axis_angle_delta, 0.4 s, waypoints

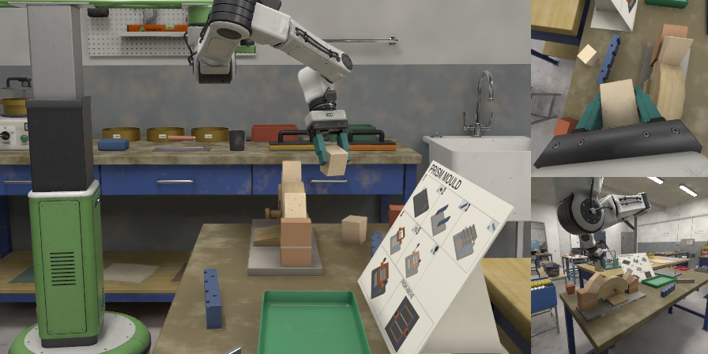R 610 -275 1042, 12 -49 -86, -97 -23 0, 52. Base. Camera 244 -1806 1287, 12 98 -18, 99 -13 0

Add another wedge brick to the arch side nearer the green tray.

position: -9.5 -8.8 1.2; rotation: 0.74 0.06 -0.67 24.4; gripper: 4.2
base: 0.0 0.0 0.0
